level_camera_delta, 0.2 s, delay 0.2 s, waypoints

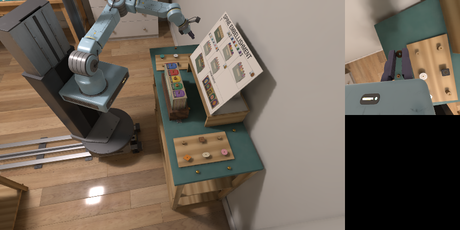R 155 736 1089, 64 77 1, 1 0 -100, 14. Base. Camera 1670, 3 83 55, 100 -4 0

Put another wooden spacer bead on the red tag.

R470437426500500500496 B500500500
